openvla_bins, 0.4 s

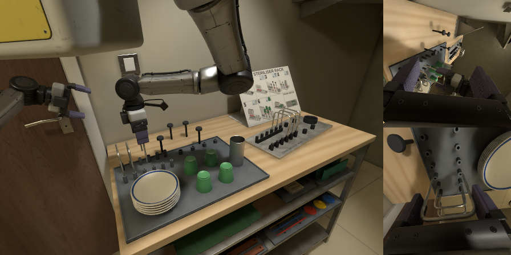R -187 25 666, 6 89 45, 45 38 -81, 85. L -413 -94 709, 78 15 61, 39 -88 -29, 94. Base. Camera 474, -6 -89 -45

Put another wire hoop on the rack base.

195 108 139 128 124 126 202 128 128 128 128 128 128 255 128 128 128
